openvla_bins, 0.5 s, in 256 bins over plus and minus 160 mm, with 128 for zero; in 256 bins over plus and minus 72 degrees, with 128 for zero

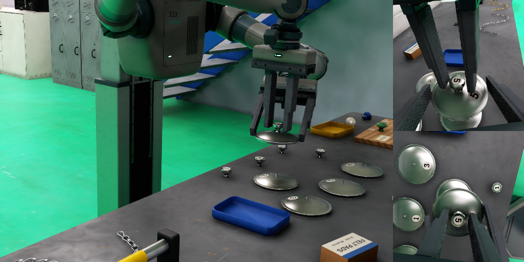R 179 -16 1098, -4 96 28, -78 -20 59, 35. L 180 1 1105, -30 69 -66, -94 -12 30, 97. Camera 413, 4 -96 -27

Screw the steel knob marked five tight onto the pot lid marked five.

128 128 129 126 174 141 48 128 128 128 128 128 128 175
